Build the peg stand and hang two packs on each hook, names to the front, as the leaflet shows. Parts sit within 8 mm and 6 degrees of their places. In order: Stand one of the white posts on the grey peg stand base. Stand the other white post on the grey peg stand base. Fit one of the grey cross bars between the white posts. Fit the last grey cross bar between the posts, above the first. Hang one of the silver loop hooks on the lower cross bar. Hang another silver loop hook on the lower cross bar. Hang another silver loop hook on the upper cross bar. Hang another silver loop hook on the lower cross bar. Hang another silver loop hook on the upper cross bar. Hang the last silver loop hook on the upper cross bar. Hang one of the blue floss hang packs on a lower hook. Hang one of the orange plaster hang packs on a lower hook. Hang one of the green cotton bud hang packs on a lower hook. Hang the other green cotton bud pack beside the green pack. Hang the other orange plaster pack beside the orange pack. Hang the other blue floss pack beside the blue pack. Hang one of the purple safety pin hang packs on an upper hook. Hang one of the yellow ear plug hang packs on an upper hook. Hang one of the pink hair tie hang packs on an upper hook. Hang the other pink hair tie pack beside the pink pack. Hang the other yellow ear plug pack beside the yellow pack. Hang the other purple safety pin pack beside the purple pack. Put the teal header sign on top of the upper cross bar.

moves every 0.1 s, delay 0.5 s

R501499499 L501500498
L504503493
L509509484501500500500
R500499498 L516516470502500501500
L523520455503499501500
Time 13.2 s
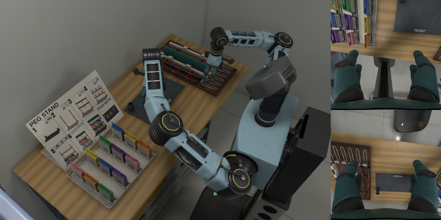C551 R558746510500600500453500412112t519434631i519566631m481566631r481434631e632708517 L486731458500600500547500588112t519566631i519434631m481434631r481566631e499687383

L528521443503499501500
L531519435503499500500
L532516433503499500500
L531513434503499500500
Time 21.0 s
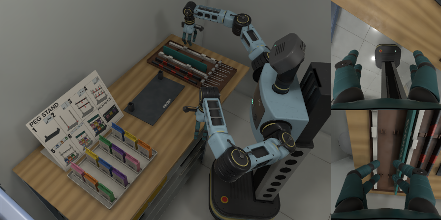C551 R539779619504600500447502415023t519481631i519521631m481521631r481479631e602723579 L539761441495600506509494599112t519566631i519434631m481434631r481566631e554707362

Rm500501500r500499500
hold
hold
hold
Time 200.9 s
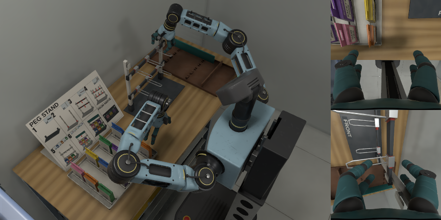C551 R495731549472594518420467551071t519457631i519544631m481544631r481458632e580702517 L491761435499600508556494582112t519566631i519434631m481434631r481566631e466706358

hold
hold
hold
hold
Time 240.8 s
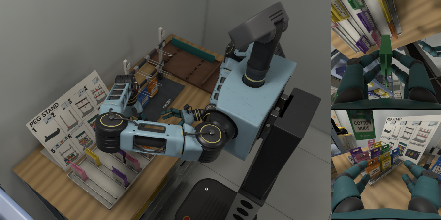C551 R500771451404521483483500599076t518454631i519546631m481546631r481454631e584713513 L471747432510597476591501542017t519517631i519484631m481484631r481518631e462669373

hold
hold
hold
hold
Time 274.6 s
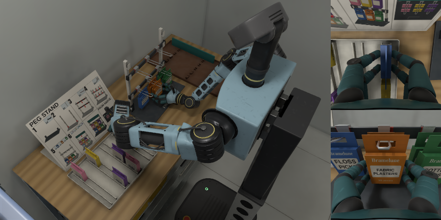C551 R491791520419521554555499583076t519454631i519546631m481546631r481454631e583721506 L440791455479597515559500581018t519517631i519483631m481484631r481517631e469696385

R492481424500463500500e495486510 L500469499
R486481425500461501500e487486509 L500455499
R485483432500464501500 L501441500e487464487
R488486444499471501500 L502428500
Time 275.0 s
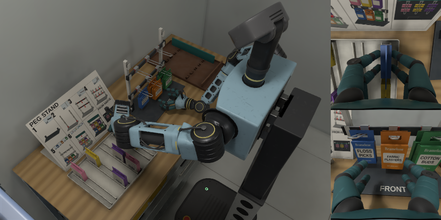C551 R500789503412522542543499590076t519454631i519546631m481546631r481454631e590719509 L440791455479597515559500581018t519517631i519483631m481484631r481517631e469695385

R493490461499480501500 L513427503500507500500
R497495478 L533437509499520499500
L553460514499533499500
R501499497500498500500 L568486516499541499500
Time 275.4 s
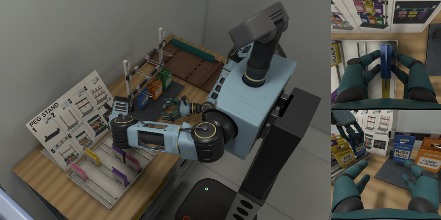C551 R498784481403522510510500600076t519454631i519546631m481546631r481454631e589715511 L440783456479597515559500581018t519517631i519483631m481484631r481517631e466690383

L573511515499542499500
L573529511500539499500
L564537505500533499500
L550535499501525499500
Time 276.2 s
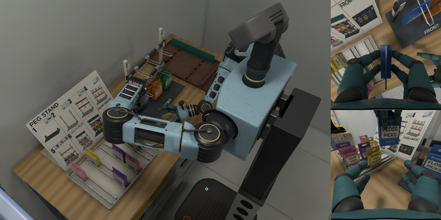C551 R495780465404521482482500598076t519454631i519546631m481546631r481454631e584713513 L466760462489597523591501540018t519517631i519483631m481484631r481517631e463677379

hold
hold
hold
R490499497500500501500t500498500i500502500m500502500r500498500
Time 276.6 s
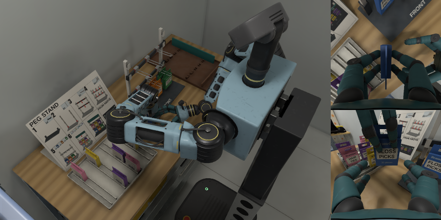C551 R495780465404521482482500598076t519454631i519546631m481546631r481454631e584713513 L479770462495597525598500519018t519517631i519483631m481484631r481517631e464682382

R479498495500500502500
R472498494
R471498494
R473498495
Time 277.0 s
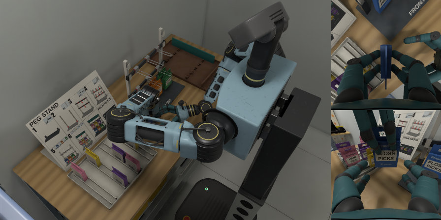C551 R495780465404521482482500598076t519454631i519546631m481546631r481454631e584713512 L480771462495597525598500518018t519517631i519483631m481484631r481517631e464682383

R477499495
R485499496
R492499498
hold
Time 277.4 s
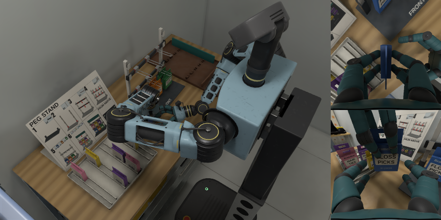C551 R490780464403519482482500598079t519452631i519547631m481547631r481453631e581714510 L480770462495597525598500518018t519517631i519483631m481484631r481517631e464681383

hold
hold
Rt500506500i500495500m500495500r500505500
hold
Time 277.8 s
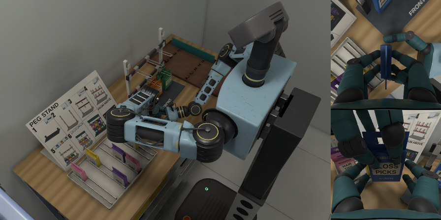C551 R481780463403519482482500598079t519452631i519548631m481548631r481453631e576716508 L480771462495597525598500518018t519517631i519483631m481484631r481517631e464681383

Ri500495500m500495500r500505500
Rt500505500i500495500m500495500r500505500
Rt500505500i500495500m500495500r500505500
Rt500501500i500495500m500495500r500505500
Rt500502500i500496500m500496500r500504500
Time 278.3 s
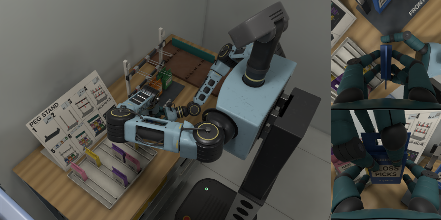C551 R480780463403519482482500598078t519453631i519547631m481547631r481453631e576716507 L480770462495597525598500518018t519517631i519483631m481484631r481517631e464681383

Rt500506500i500491500m500491500r500509500
Rt500508500i500489500m500489500r500511500
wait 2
Lt500497499i500504499m500504499r500495498
Rm500490499 Lt500499500i500499500m500499500r500499500
Lt500502500i500498500m500498500r500502500
Lt500505500i500496500m500496500r500504500
Lt500507500i500494500m500494500r500508500
hold
Lt500503500r500504500
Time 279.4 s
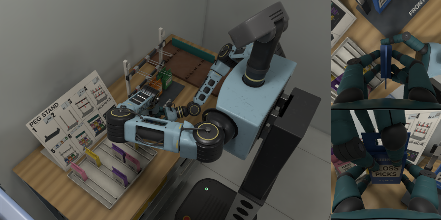C551 R480780463403519482482500598065t519460631i519541631m481541631r481460631e576716507 L480770462495597525598500518019t519517631i519482631m481482631r481518631e464681383

hold
hold
hold
L501492499
L501478499
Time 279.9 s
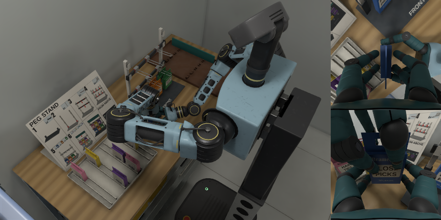C551 R480780463403519482482500598065t519460631i519541631m481541631r481460631e576716507 L480770462495597525598500518032t519524631i519476631m481476631r481525631e464681383

L499460496499499499500
L495445491497498497500
R503502505500504500500 L486446476493493494500
R507505515501511499500e504504499 L475460456487487489500
R512510528501522498500e510509497 L467480439482481486500
R518513542500533498500e514516492 L464497429479477485500
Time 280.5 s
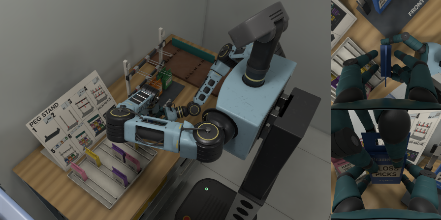C551 R480780463403519482482500598065t519460631i519541631m481541631r481460631e576716507 L480768462495597525598500518033t519525631i519476631m481476631r481525631e464680382

R521517552500541499500e515522485 L464510426480475486500
R520518558500545500500e510524479 L466518426481475489500
R515518555501541500500e502521477 L467526426483475492500
R508515546501532499500 L468531427484476495500
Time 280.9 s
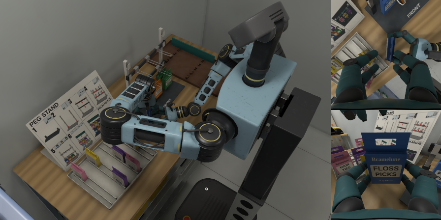C551 R482781466403520489489500599065t519460631i519541631m481541631r481460631e577717507 L474751453501599517596495527033t519525631i519476631m481476631r481525631e461671370

R503510532500521499500 L468536428486477497500
R501505518 L469540431488479498500
R501501508500505500500 L473539439490483499500e504512481
L479533452493487500500
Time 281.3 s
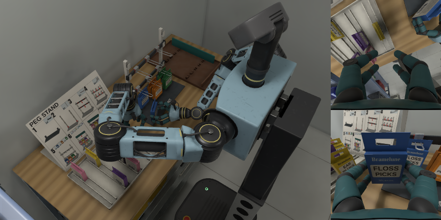C551 R487786484407521531532501595065t519460631i519541631m481541631r481460631e581724502 L463754429514599498584490554033t519525631i519476631m481476631r481525631e461673357

L486523468495492501500
L493513482
hold
hold
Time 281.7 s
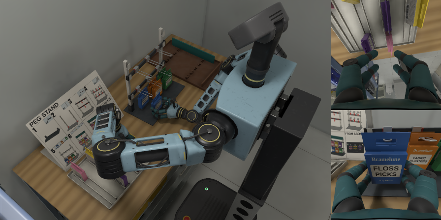C551 R488790494417522551552500585065t519460631i519541631m481541631r481460631e580726499 L453764408520597489568495573033t519525631i519476631m481476631r481525631e462676349

hold
hold
hold
hold
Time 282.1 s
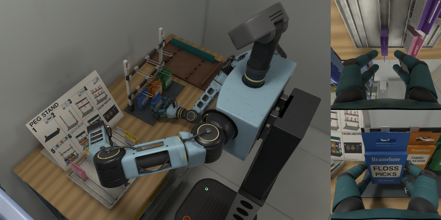C551 R488790495418521552554500584065t519460631i519541631m481541631r481460631e580726499 L447774395522596485559500581033t519525631i519476631m481476631r481525631e463679345

L502499501
hold
L502499501
R501500501
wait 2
R501499500 L501499500
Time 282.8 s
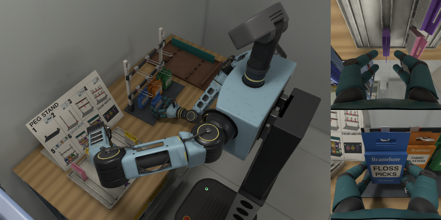C551 R488790495418521552554500584065t519460631i519541631m481541631r481460631e580726499 L447774395521596484559500581033t519525631i519476631m481476631r481525631e463679345

R498500501 L501504500
R492501504501500501500 L502512499501499500500
R487501507502500502500 L502520499
R485501508 L502524499
R485502509 L502526499
R485503509 L502526500501500501500
R483503511 L502525500
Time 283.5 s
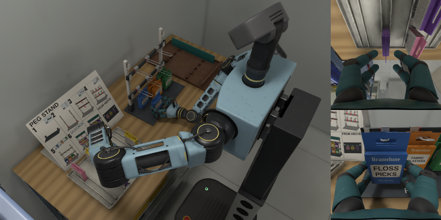C551 R488790495418521552554500584065t519460631i519541631m481541631r481460631e579726498 L447775395521596484559500581033t519525631i519476631m481476631r481525631e463680346

R481503511 L501523500
R483502510 L501518500
R490501506 L501511499
hold
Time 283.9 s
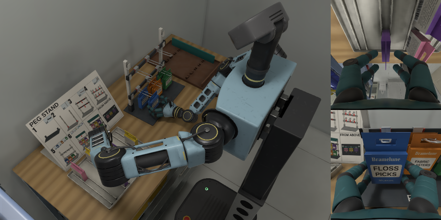C551 R483791498417519553554499584065t519460631i519541631m481541631r481460631e576727496 L447783395522596485558499581033t519525631i519476631m481476631r481525631e463684348

hold
hold
hold
Rt500505500i500492500m500492500r500507500 Lt500495500i500505500m500505500r500494500
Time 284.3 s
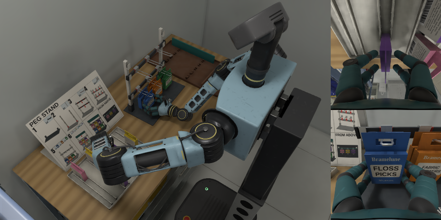C551 R476792501417519553554499584065t519460631i519541631m481541631r481460631e572727493 L447790395521597486558499581033t519525631i519476631m481476631r481525631e463687351

Rt500502500i500497500m500497500r500502500
Rt500499500i500501500m500501500r500499500 Li500505500m500505500r500494500
Rt500497500i500503500m500503500r500497500 Lt500495500i500505500m500505500r500494500
Rt500495500i500505500m500505500r500495500 Li500505500m500505500r500494500
